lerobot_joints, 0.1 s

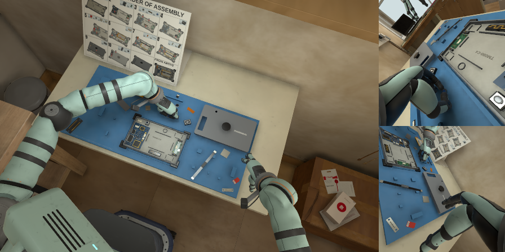R joints 75 108 -62 119 120 -55 15, 468 -345 123, 0 0 -100, 87 50 -1, 81, tips 13 -10 103, 18 89 104, 3 90 105. L joints 93 31 -79 56 140 -69 -38, 603 -6 6, 0 0 -100, 0 100 0, 2, tips 14 -28 89, 15 -49 91, 5 -36 60. Torso joints 195. Base. Camera 223 -205 996, 35 10 -93, 36 -93 3
{"right_j1.pos": 74.8, "right_j2.pos": 108.3, "right_j3.pos": -61.8, "right_j4.pos": 118.7, "right_j5.pos": 120.2, "right_j6.pos": -54.6, "right_j7.pos": 15.0, "right_grip.pos": 100, "right_thumb_x.pos": 12.6, "right_thumb_y.pos": -10.4, "right_thumb_z.pos": 103.3, "right_index_x.pos": 17.8, "right_index_y.pos": 89.0, "right_index_z.pos": 104.3, "right_middle_x.pos": 3.4, "right_middle_y.pos": 89.6, "right_middle_z.pos": 105.3, "left_j1.pos": 93.5, "left_j2.pos": 30.9, "left_j3.pos": -78.7, "left_j4.pos": 56.1, "left_j5.pos": 140.4, "left_j6.pos": -68.6, "left_j7.pos": -37.8, "left_grip.pos": 2, "left_thumb_x.pos": 14.5, "left_thumb_y.pos": -28.3, "left_thumb_z.pos": 89.3, "left_index_x.pos": 15.4, "left_index_y.pos": -48.6, "left_index_z.pos": 90.5, "left_middle_x.pos": 5.3, "left_middle_y.pos": -36.5, "left_middle_z.pos": 60.1, "t1.pos": 195.3, "forward.pos": 0.0, "left.pos": 0.0, "turn_left.pos": 0.0}

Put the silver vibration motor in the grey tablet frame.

{"right_j1.pos": 74.8, "right_j2.pos": 108.3, "right_j3.pos": -61.8, "right_j4.pos": 118.7, "right_j5.pos": 120.2, "right_j6.pos": -54.5, "right_j7.pos": 15.0, "right_grip.pos": 100, "right_thumb_x.pos": 12.6, "right_thumb_y.pos": -10.3, "right_thumb_z.pos": 103.3, "right_index_x.pos": 17.8, "right_index_y.pos": 89.0, "right_index_z.pos": 104.3, "right_middle_x.pos": 3.4, "right_middle_y.pos": 89.6, "right_middle_z.pos": 105.3, "left_j1.pos": 94.0, "left_j2.pos": 31.3, "left_j3.pos": -78.5, "left_j4.pos": 56.6, "left_j5.pos": 140.6, "left_j6.pos": -69.0, "left_j7.pos": -37.1, "left_grip.pos": 1, "left_thumb_x.pos": 14.5, "left_thumb_y.pos": -31.1, "left_thumb_z.pos": 89.1, "left_index_x.pos": 15.2, "left_index_y.pos": -46.8, "left_index_z.pos": 90.0, "left_middle_x.pos": 5.3, "left_middle_y.pos": -36.4, "left_middle_z.pos": 58.5, "t1.pos": 195.3, "forward.pos": 0.0, "left.pos": 0.0, "turn_left.pos": 0.0}
